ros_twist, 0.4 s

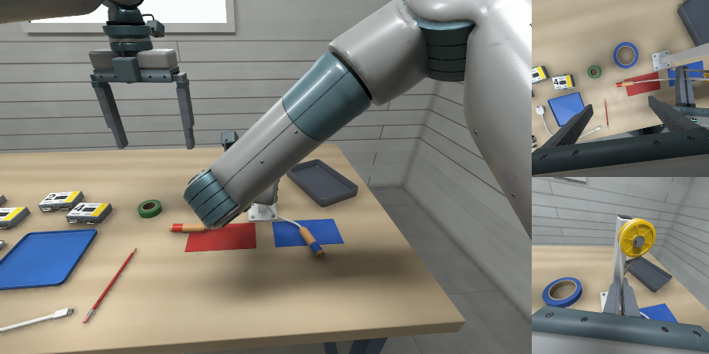R 656 25 145, 88 -21 -43, -23 -97 0, 5. L 609 236 259, 0 0 -100, 0 -100 0, 128. Camera 145 4 468, 85 2 -53, 2 -100 0

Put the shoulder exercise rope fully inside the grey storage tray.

right_twist: {linear: {x: -0.012, y: -0.002, z: 0.055}, angular: {x: 0.00, y: 0.00, z: 0.00}}
right_gripper: {position: 0.000}
left_twist: {linear: {x: 0.000, y: 0.000, z: 0.000}, angular: {x: 0.00, y: 0.00, z: 0.00}}
left_gripper: {position: 0.128}
